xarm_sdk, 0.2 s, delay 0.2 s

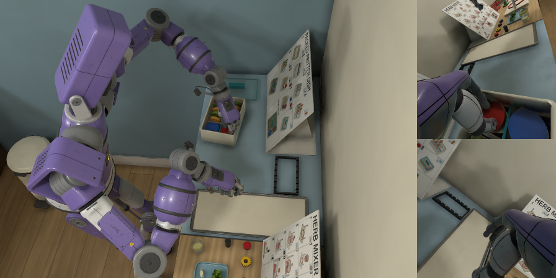R 434 -101 183, -1 0 -100, 100 -1 -1, 63, tips 15 8 125, 23 86 125, 6 85 126, -10 40 66. L 433 239 61, 0 0 -100, -54 84 0, 11, tips 17 -27 124, 16 -62 124, 6 -44 70, -10 -40 62. Base. Camera 512 -770 1395, -9 58 -81, 100 5 -8
right.set_servo_cartesian([433.6, -101.4, 183.1, -179.7, -0.2, 89.7])
right.set_gripper_position(556)
right.move_thumb(15.0, 7.7, 124.5)
right.move_index(23.5, 85.7, 125.3)
right.move_middle(5.9, 85.4, 125.5)
right.move_ring(-9.9, 40.0, 66.0)
left.set_servo_cartesian([433.1, 238.9, 61.3, 179.9, 0.0, -147.5])
left.set_gripper_position(97)
left.move_thumb(16.6, -27.0, 123.8)
left.move_index(15.9, -62.4, 124.1)
left.move_middle(6.1, -43.6, 69.6)
left.move_ring(-10.0, -40.4, 61.8)
base.move(0.0, 0.0, 0.0)

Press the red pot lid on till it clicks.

right.set_servo_cartesian([435.4, -100.6, 183.2, -179.7, -0.2, 89.7])
right.set_gripper_position(558)
right.move_thumb(15.1, 7.4, 124.5)
right.move_index(23.4, 85.9, 125.3)
right.move_ring(-10.4, 40.2, 65.7)
left.set_servo_cartesian([432.0, 239.5, 72.8, 180.0, -0.1, -147.6])
left.set_gripper_position(56)
left.move_thumb(15.8, -31.4, 123.7)
left.move_index(15.5, -62.4, 124.3)
left.move_middle(6.0, -43.5, 69.4)
base.move(0.0, -0.1, 0.0)
